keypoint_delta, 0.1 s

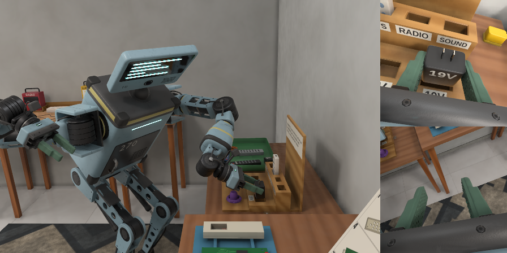R -384 323 871, 77 60 -22, -27 -1 -96, 50. L 223 568 1065, 89 45 -7, -8 0 -100, 50. Base. Camera 643, -2 29 96, 100 5 0

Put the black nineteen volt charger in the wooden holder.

R500500500 L500502501501500511499500489 B500500500
